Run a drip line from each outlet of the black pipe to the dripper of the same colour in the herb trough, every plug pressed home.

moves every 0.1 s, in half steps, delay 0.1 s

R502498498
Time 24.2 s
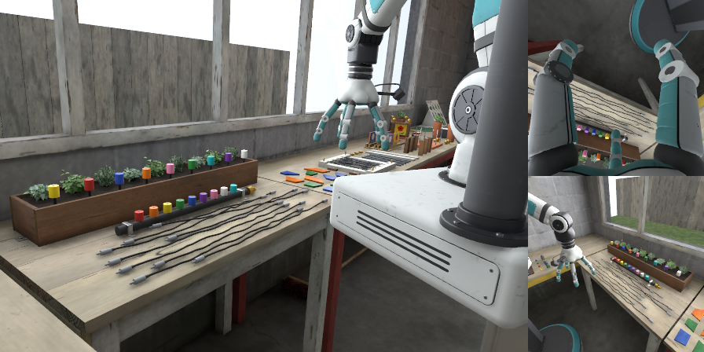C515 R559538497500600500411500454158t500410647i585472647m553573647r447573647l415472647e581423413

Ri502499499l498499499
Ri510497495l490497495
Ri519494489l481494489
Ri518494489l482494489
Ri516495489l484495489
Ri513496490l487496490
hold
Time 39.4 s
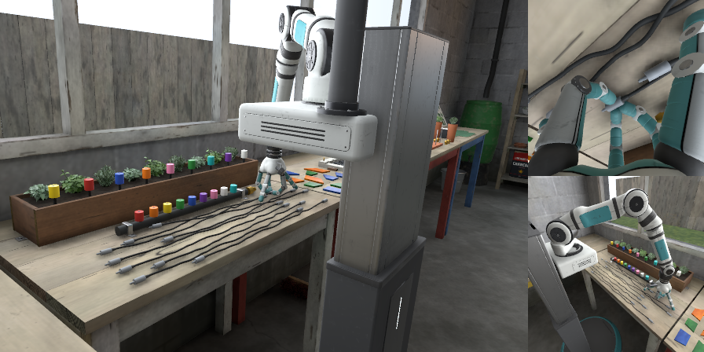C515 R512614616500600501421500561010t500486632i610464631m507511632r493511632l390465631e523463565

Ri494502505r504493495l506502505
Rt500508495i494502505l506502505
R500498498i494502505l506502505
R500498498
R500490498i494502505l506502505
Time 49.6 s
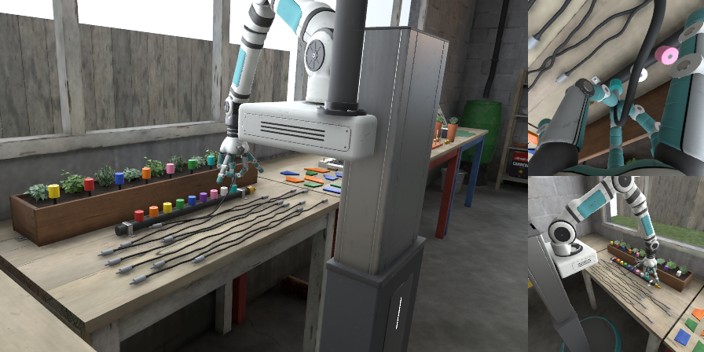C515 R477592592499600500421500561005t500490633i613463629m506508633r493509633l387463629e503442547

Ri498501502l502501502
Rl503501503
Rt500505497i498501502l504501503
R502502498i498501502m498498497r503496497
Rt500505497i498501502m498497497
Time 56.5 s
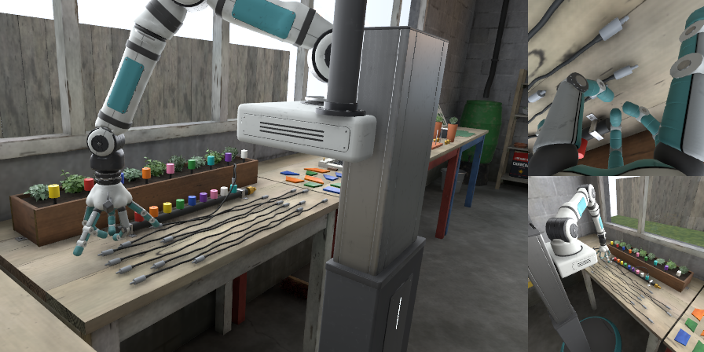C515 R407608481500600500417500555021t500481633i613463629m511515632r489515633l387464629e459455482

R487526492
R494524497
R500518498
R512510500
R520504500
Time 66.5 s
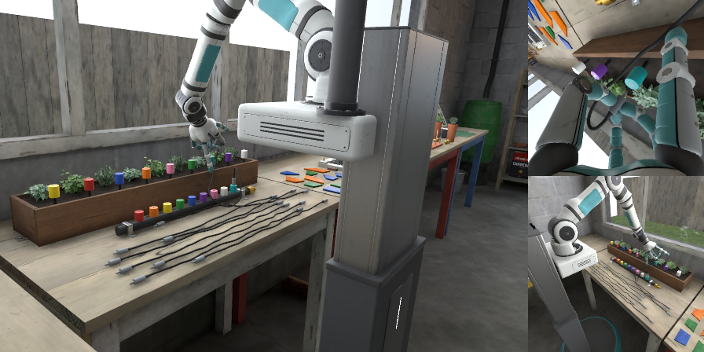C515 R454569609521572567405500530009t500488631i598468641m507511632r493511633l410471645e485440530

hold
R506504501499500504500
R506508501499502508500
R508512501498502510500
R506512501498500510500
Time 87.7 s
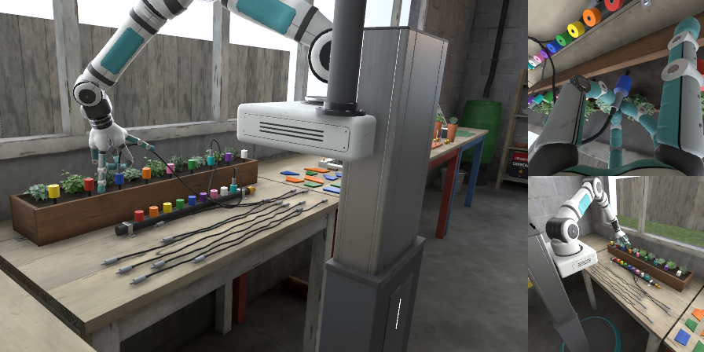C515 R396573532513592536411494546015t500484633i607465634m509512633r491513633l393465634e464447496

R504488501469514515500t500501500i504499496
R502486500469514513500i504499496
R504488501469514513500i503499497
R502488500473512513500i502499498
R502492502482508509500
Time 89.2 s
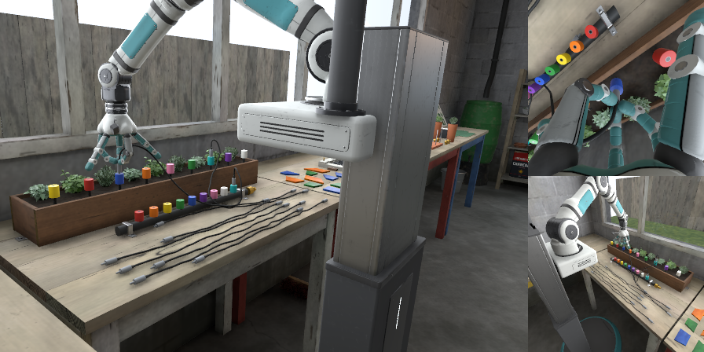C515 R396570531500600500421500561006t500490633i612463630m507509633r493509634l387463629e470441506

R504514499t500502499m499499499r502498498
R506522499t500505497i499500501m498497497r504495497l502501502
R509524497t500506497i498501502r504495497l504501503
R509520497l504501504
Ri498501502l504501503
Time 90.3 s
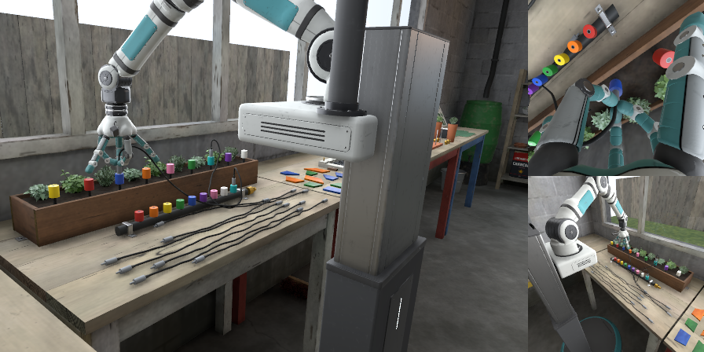C515 R396571531499600500421499561004t500491632i610464632m505507632r493509633l393465634e470442506

R504500501t500493500i503499497m504506500r497504500l495499496
R506498501t500491500m505508500r496506500l495498496
R507484507t500491501m505507501r495507501l496499497
R508468514500502500500t500496501i504499496m503504501r497504501
R509452516500508500500t500499500i503499497r499501500
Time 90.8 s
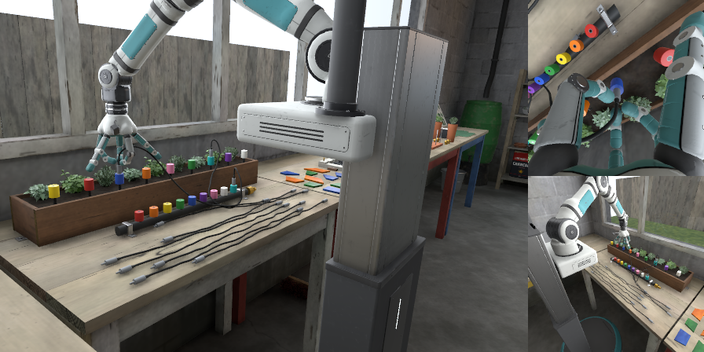C515 R396570532500600500421500561020t500482632i610464632m510514632r490515633l387463629e470442506

R513440519500516500500i503499497
R528434525500524500500
R549440531500532500500
R572466540500536500500
R589496545500536500500
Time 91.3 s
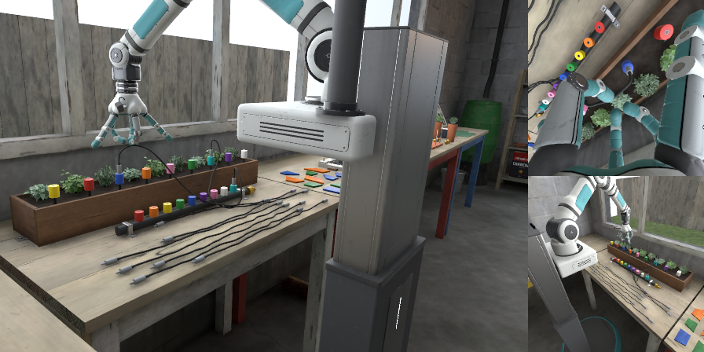C515 R404555538500600500435500576021t500481632i611464631m511515633r489515633l387463629e478432507

R597512548500526500500
R597516548500516500500
R597516548500508500500
R597516548
R597516548
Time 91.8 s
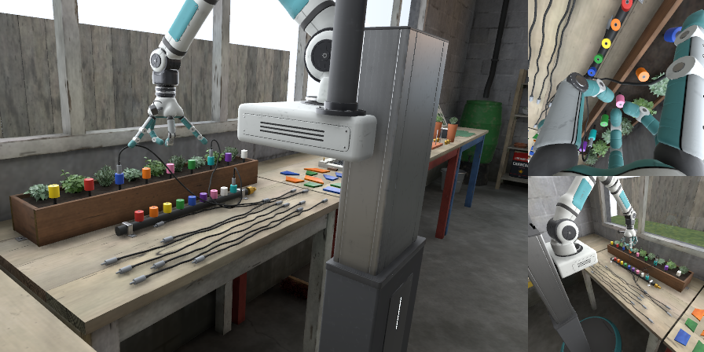C515 R429559551499600500450500586021t500481632i611464631m511515633r489515633l387463629e489424513

R595516548
R595516546500500498500
R597516546
R597516548
R597516548
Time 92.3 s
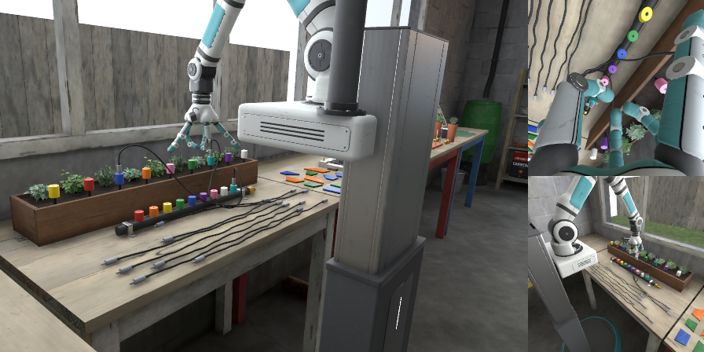C515 R454563564500600500449500586021t500481632i611464631m511515633r489515633l387463629e499421520

R595516548
R595518546
R595516546
R597516546
R597516548
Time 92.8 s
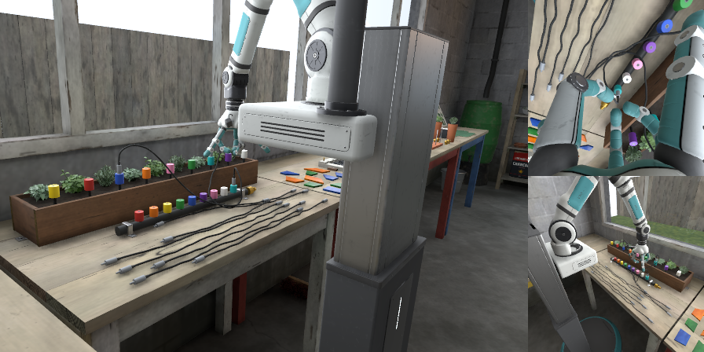C515 R479568577500600500449500586021t500481632i611464631m511515633r489515633l387463629e509421529

R595518548
R593520545
R592526543
R582546539
R567564533
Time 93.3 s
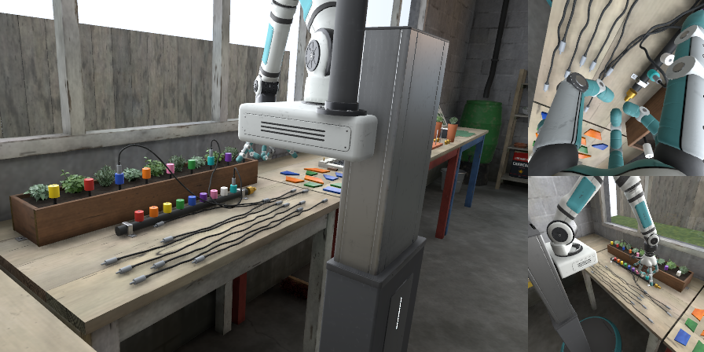C515 R504575590500600500449500586021t500481632i611464631m511515633r489515633l387463629e520424538

R547578523
R530580514
R519572508
R514560503
R510546502
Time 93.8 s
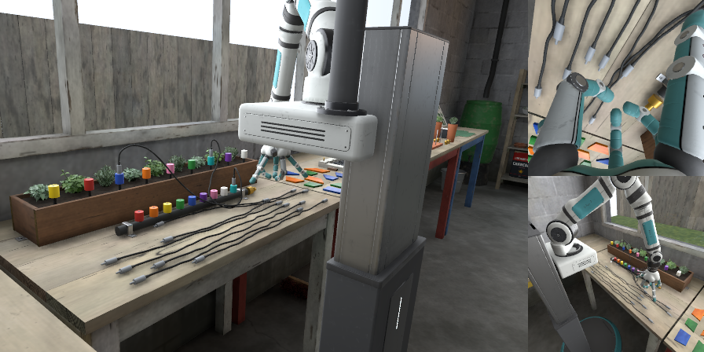C515 R514595595500600499449501586021t500481632i611464631m511515633r489515633l387463629e524438553

R508532501
R504514499
R502502498
R500498498
hold
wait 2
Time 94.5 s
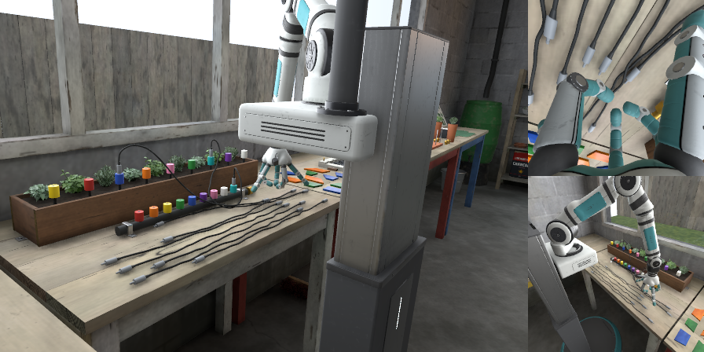C515 R515601595500600500449500586021t500481632i611464631m511515633r489515633l387463629e524444556

hold
R499498496
hold
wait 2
R494510509500490500500
R487522518500478500500
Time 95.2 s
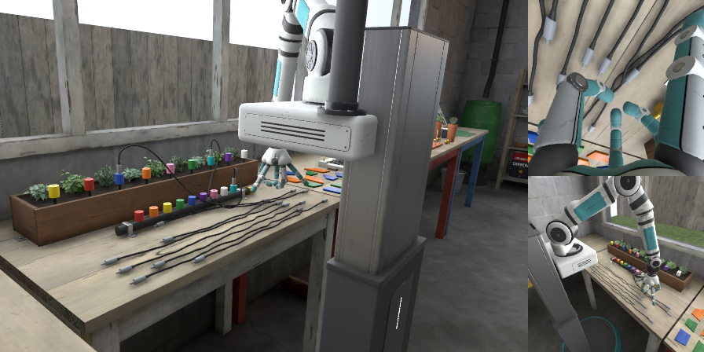C515 R514601595500600500449500586021t500481632i611464631m511515633r489515633l387463629e523444556

R481532527500472500500
R479536529502474500500
R484538521502476502500
R490534512500478502500
R497528506500486500500
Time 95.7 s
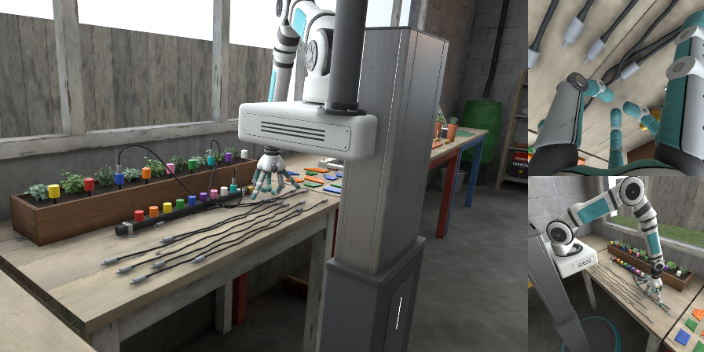C515 R510609601500600500432500573021t500481632i611464631m511515633r489515633l387463629e521454561

R500520500
R502510490502500500500
R505500483
R507500473t500500501
R508500467
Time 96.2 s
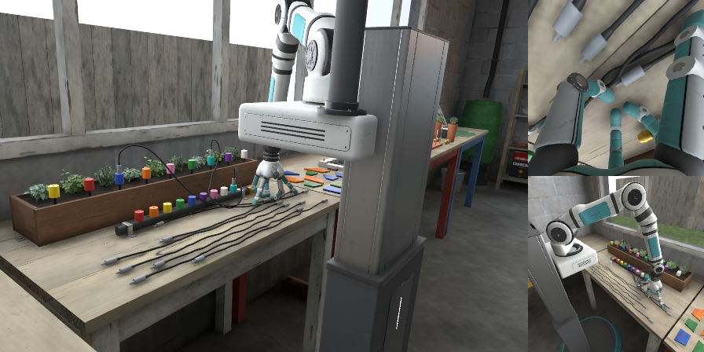C515 R510614601500600500427500569020t500482632i611464631m511515633r489515632l387463629e520457562

R502500466
R496498467t500498502
R487498469
R483498472
R484498479t500498501
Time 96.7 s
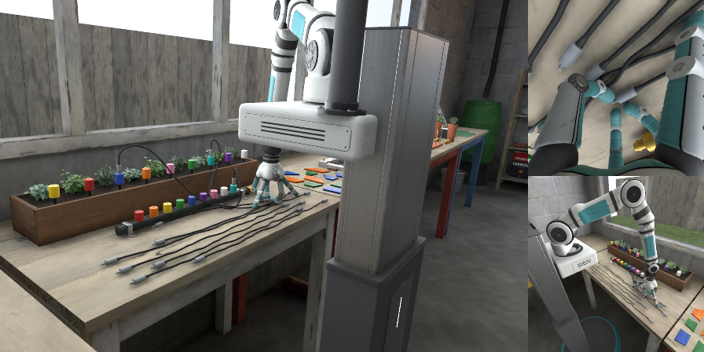C515 R509614593500600500427500569021t500482632i611464631m511515633r489515632l387463629e518455561

R488498486
R494498491
hold
hold
hold
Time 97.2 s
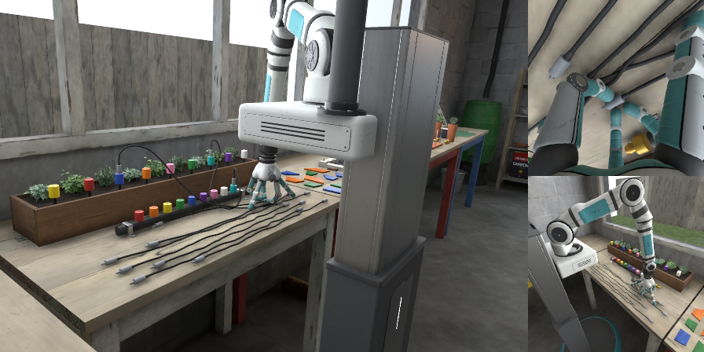C515 R506614590500600500428500569022t500481633i611464631m511515633r489515632l387463629e516454560

hold
hold
hold
hold
hold
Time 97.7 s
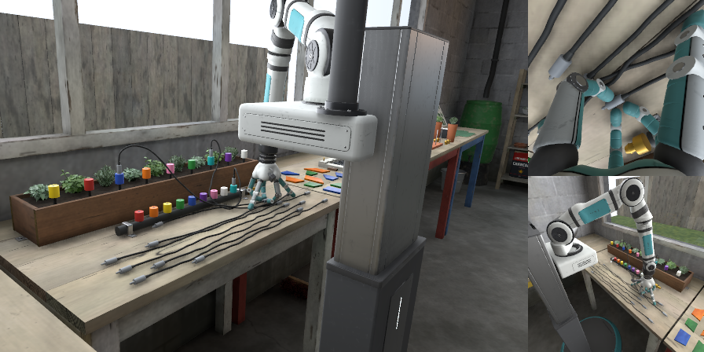C515 R506614590500600500428500569022t500481633i611464631m511515633r489515632l387463629e516454560

R503500496t500502500i502499498m499498500r501498500
R505500495t500506499m497496500r503496500
hold
Rt500505500m497496500r503496500
R500498500t500500501r503496500
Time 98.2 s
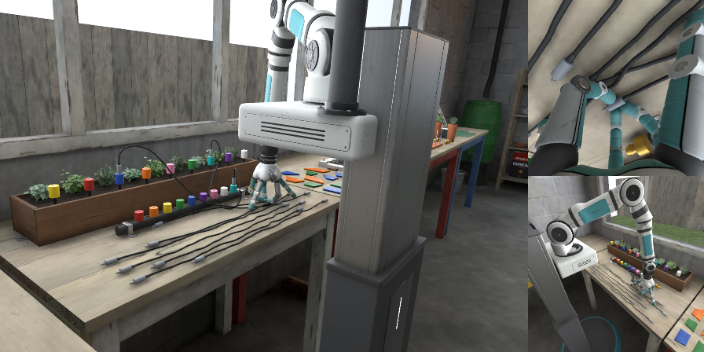C515 R507614590500600500428500569014t500486632i612463630m509512633r491512633l387463629e516454560

R500496500t500503498i499500500m498497498r502497498l501500501
R498484498t500507495i497501503m496494495r504495495l504501503
R497468495t500511492i494502506m494492493r505493493l507502506
R488448488t500510493i493502506m495493494
R480436478i493502506l506502505
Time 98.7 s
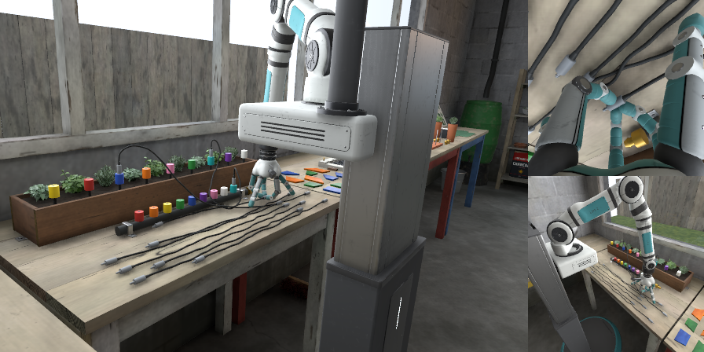C515 R506609589500600500428500569009t500487632i608465634m507510632r493510632l392465633e516451558

R471424470i494502505l506502505
R464418465500498500500l506502505
R455418459500496500500i497501502l506502504
R448424452
R443434445498496500500
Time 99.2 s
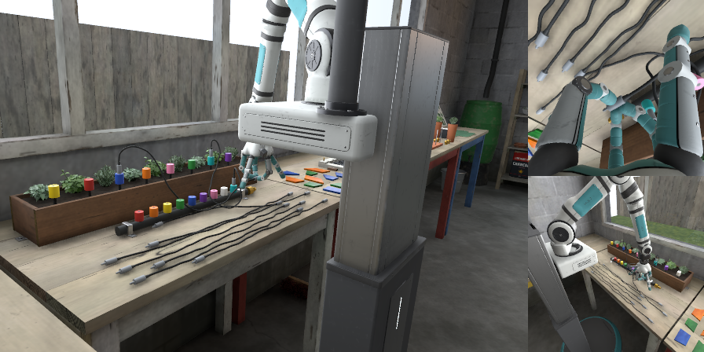C515 R496589580500600501426499568009t500487632i599467640m507511632r493510632l400468640e513434546

R438444440l504501502
R433456435498496502500l505502503
R431464435l506502503
R429470434500498500500
R424472437500496500500l504501502
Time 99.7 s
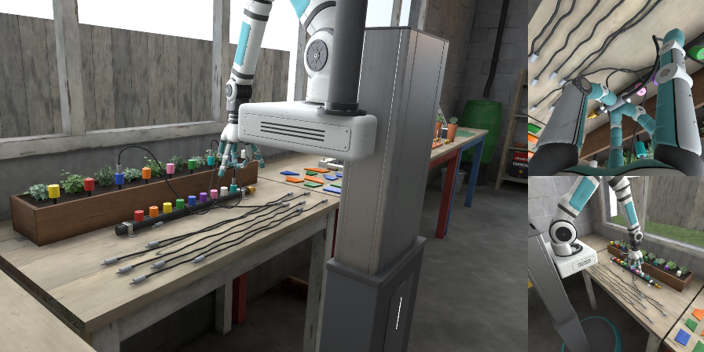C515 R478576564500600500425500566009t500487632i597468642m507511632r493510632l407470643e507423530

R415476454l504501502
R409478477498498502500
R407484507498498502500
R409488532500496502500
R413492551500496502500
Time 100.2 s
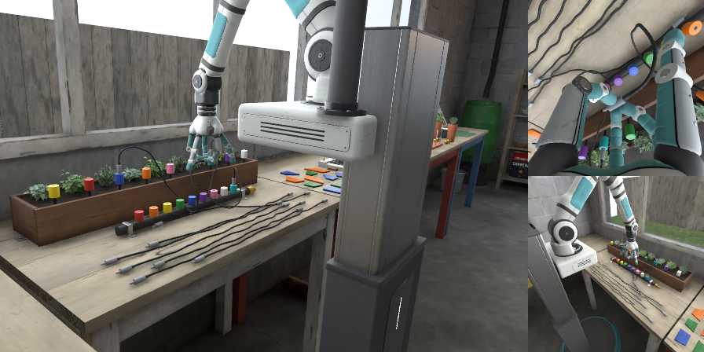C515 R454571558500600500423500564009t500487632i597468642m507511632r493510632l411471645e497422521

R420496559500496502500
R428500558
R435504553500498500500
R447512543
R462522532
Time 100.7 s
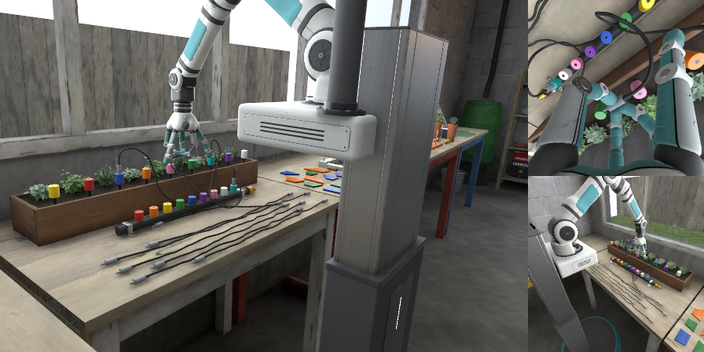C515 R434571572501600500421501561009t500487632i597468642m507511632r493510632l411471645e488433526

R480526519
R495524507
R500514502
hold
R502498498
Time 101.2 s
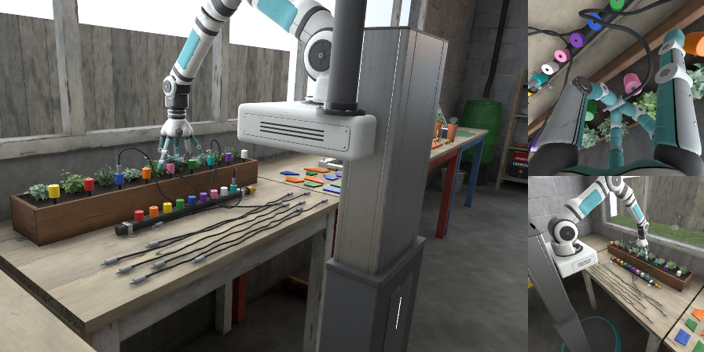C515 R429577576501600500421500561009t500487632i597468642m507511632r493510632l411471645e484441530

R504498499
hold
hold
R504498501
R504498503
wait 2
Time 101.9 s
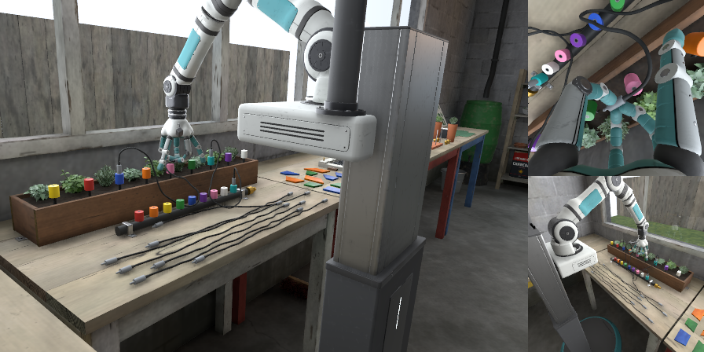C515 R430577576500600500421500561009t500487632i597468642m507511632r493510632l411471645e484441530

hold
hold
hold
hold
hold
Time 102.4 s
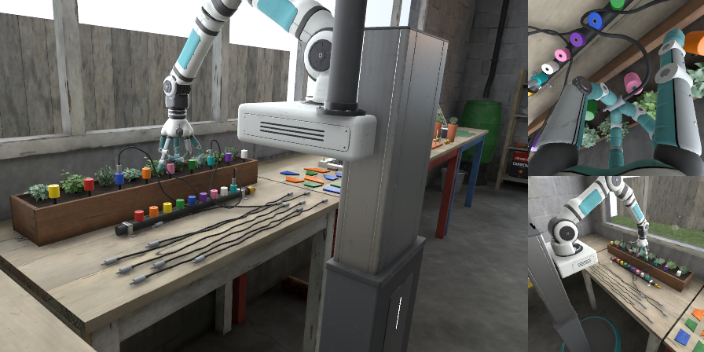C515 R430577576500600500421500561009t500487632i597468642m507511632r493510632l411471645e484441530

hold
hold
hold
hold
hold
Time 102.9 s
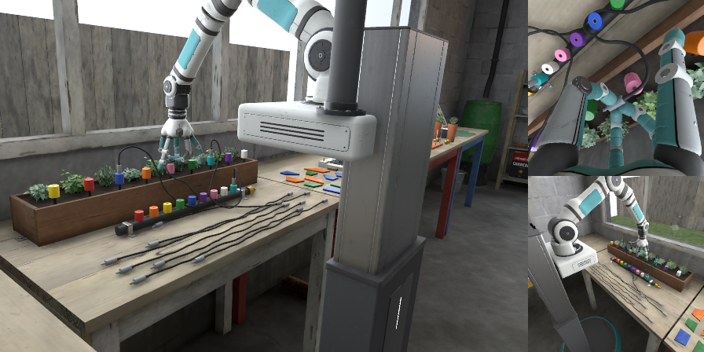C515 R430577576500600500421500561009t500487632i597468642m507511632r493510632l411471645e484441530

R504506499500498502500
R503516496
R503520496t500508495r504494495
R501518496m496494495
R499516494t500507495m497494497
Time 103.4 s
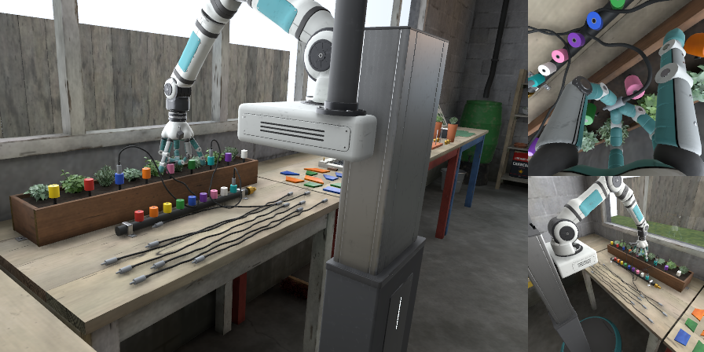C515 R430580576500600500421500561009t500487632i597468642m506510631r493511632l411471645e483442531

R499514494m498494497
R499510496r504492494
R499504496
R500486498
R506464499500500502500
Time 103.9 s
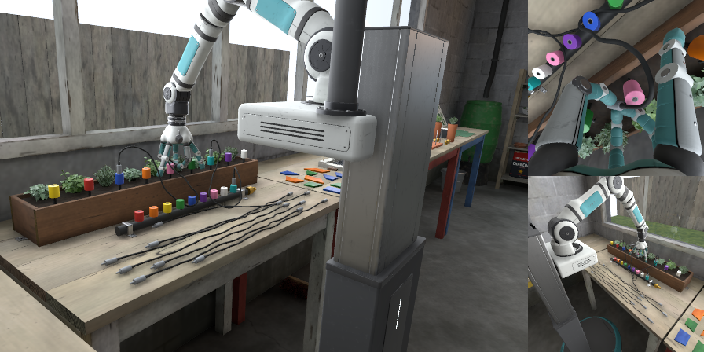C515 R429582575499600500421500561010t500487632i597468642m506511632r494511633l411471645e482444531

R514442492493500507500
R524432478486500512500
R537450454481500515500
R547476429479500516500
R552494418477500516500t500507496m498493496r502492494
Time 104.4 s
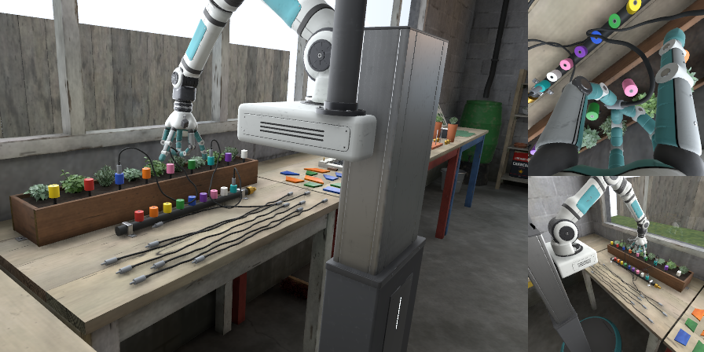C515 R433570569492599491421499561010t500487632i597468642m506511632r494511633l411471645e490433528

R551504420476500518500
R540530438476498518500
R530556461476498518500
R515570482474500518500
R507568495474500518500
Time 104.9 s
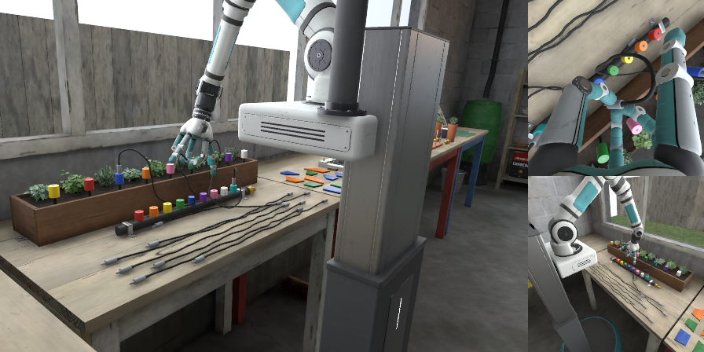C515 R444575551477593471420499560010t500487632i597468642m506511632r493511633l411471645e495431530

R504558501476500518500
R504546501479500516500
R504534501483500515500r502491493
R504524501486500512500
R504512501493500507500
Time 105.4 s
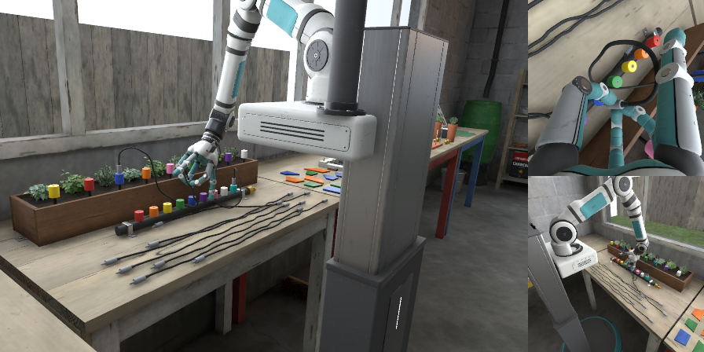C515 R444590550464580453420500561010t500487632i597468642m506511632r493511633l411471645e494448544

R502504500
hold
hold
hold
hold
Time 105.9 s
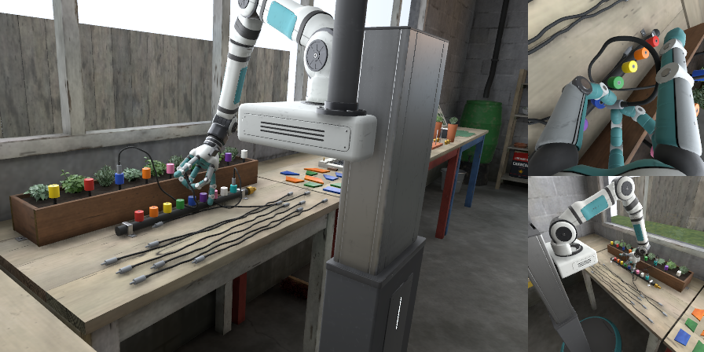C515 R444592550461578450420499561010t500487632i598468642m506511632r493511633l411471645e494451546

R502498498
hold
hold
R500500498
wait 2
Rm499493496r502490493
R504502501498500502500
R506512501495500505500
R504518501495500505500t500507496m500493497
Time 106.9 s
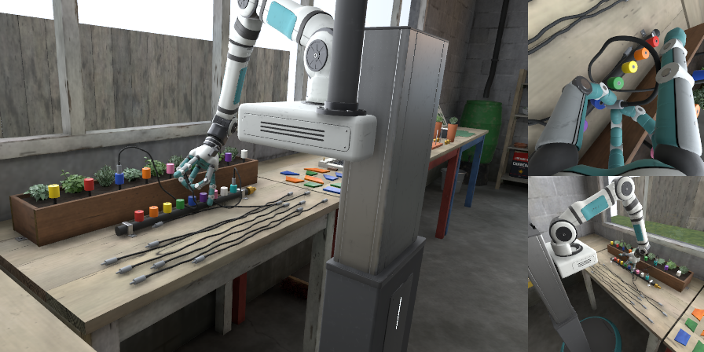C515 R444592550461577450420499561010t500487632i598468641m506511632r493511633l411471645e494451547

R502514498t500507495m497494495r504494495
R502508498
R502508498
R504506501502500500500
R504504501504500499500
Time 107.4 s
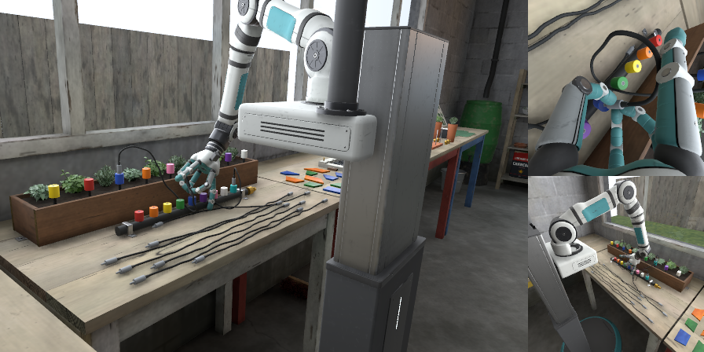C515 R444595550460576448420499561010t500487632i598468641m506511632r494511633l412471646e494455549

R504502501505500497500
R506502503505500495500
R507500505507500495500
R507500505507500495500
R505500505507500497500
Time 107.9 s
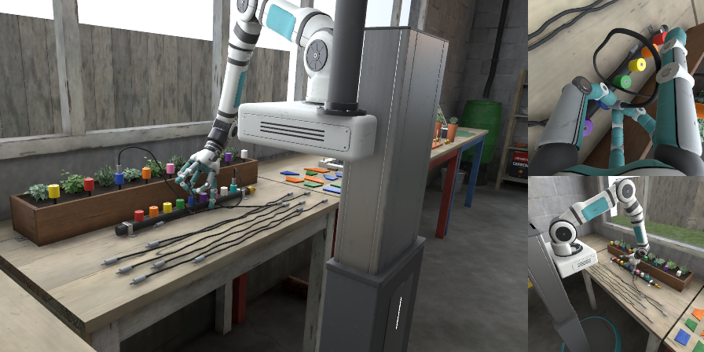C515 R445596551463580452420499560010t500487632i598468641m507511632r495512633l412471646e493453547

hold
hold
R504502503
hold
R504498503
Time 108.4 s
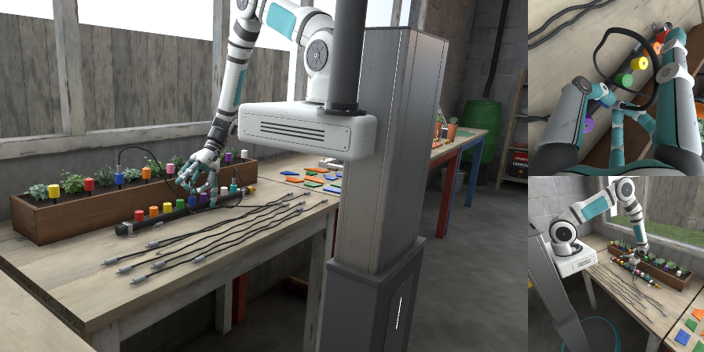C515 R445596551464581454420498560010t500487632i598468641m507510632r495512633l412471646e493452547

R504494503
R504488501
R504482499
R502482498
hold
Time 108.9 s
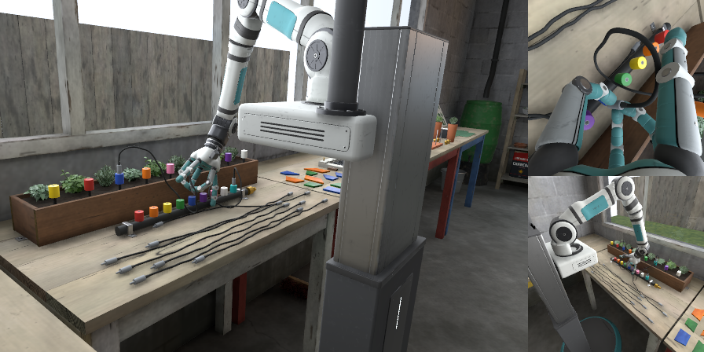C515 R446594552464581454420498560010t500487632i598468641m507511632r494512633l412471646e494450546

hold
hold
R497504495491500504500
R494510491484500509500
R497514493
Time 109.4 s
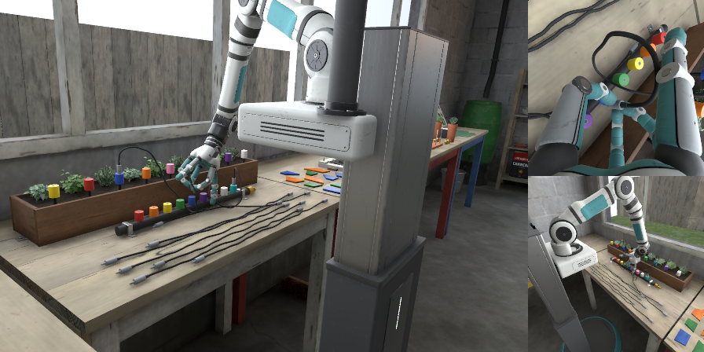C515 R445593551463580453420499560010t500487632i598468641m507511632r494512633l412471646e494451546

R500512498495500503500
R502508498
R502508498500500500500
R502508498505500497500
R504504501509500496500
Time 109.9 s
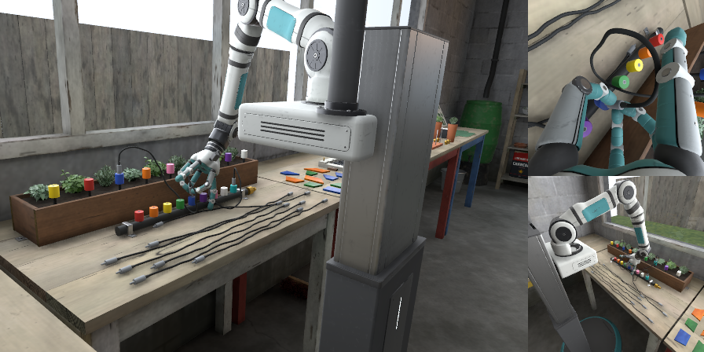C515 R445596551461577449420500560010t500487632i598468641m507511632r494512633l413471646e494455549

R506504503511500494500
R507502505510502492500
R505502505507502495500
hold
hold
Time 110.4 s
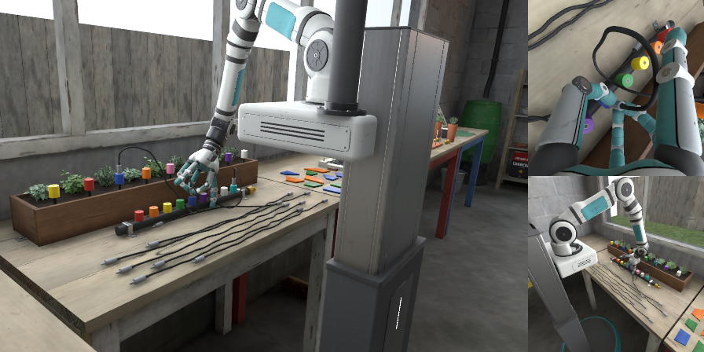C515 R445596551465582455421500561010t500487632i598468641m508510632r495512633l412471646e492452546

R504502503
hold
hold
hold
R506502503t500508495m495494496r502492495l499500499
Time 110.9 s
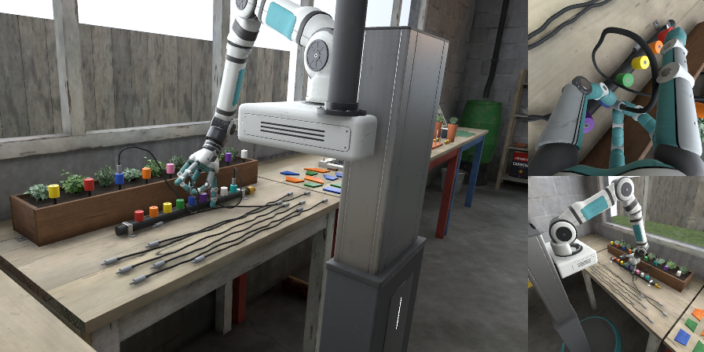C515 R445596551465583455421499561010t500487632i598468641m508510632r495512633l412471646e492452546

R508504503t500511492m494492493r503490492
R506506503r504489492
R504508501m493491493
R502508498
R502510498
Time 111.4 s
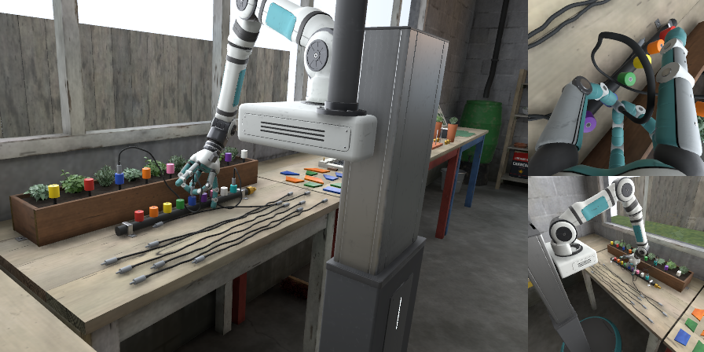C515 R446597552465583455421499561009t500487632i598468641m508510632r495512633l411471645e493452547

hold
hold
hold
hold
R502502498510500492500t500510493i503499498m494493494r503491493l497499499
